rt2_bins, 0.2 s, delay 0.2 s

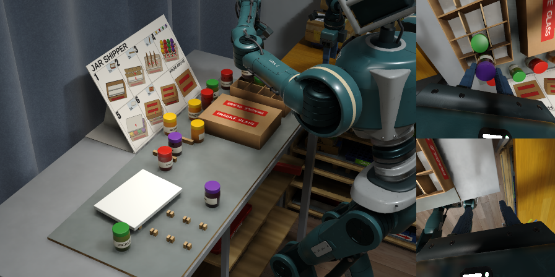R 383 -290 125, 0 0 -100, 26 -96 0, 60. L 554 -61 138, -1 -1 -100, 25 97 -1, 41. Base. Camera -685 1323 1120, 59 -57 -58, -70 -72 0

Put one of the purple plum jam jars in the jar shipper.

0 128 128 128 128 128 128 116 128 128 125 128 128 128 171 128 128 128
